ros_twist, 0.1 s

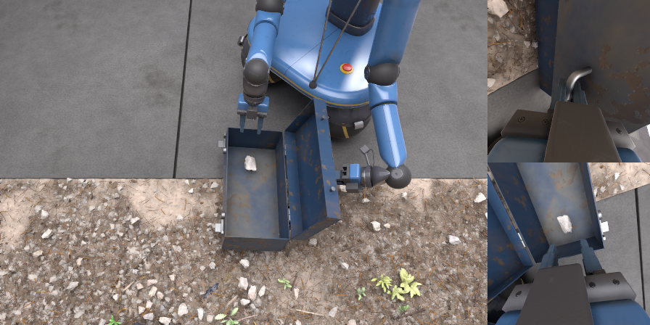R 464 53 205, 20 12 -97, 61 -79 3, 46. L 435 339 190, 51 -76 -41, 30 -29 91, 16. Camera 1003 543 1267, -35 -34 -87, -70 71 1

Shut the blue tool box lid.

right_twist: {linear: {x: -0.033, y: -0.162, z: 0.026}, angular: {x: 0.40, y: 0.20, z: -0.52}}
right_gripper: {position: 0.033}
left_twist: {linear: {x: 0.042, y: -0.034, z: 0.064}, angular: {x: 0.21, y: 0.22, z: -0.01}}
left_gripper: {position: 0.000}
